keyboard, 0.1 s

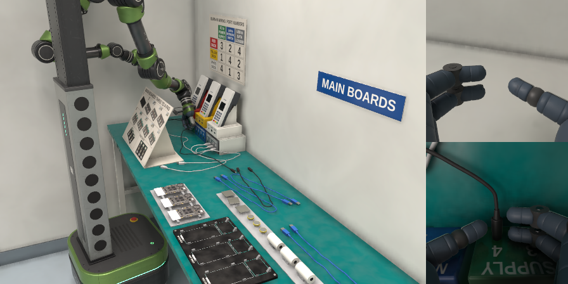R -130 740 2001, 5 100 2, -48 0 88, 20, tips 0 -19 129, 12 18 131, -12 19 131. L -321 338 2166, 81 -19 55, 15 98 10, 23, tips 0 20 130, 12 -20 130, -12 -19 130. Base. Camera 1557, 0 38 93, 100 0 0

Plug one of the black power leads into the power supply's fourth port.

R> a4 r6 s1 L> x1
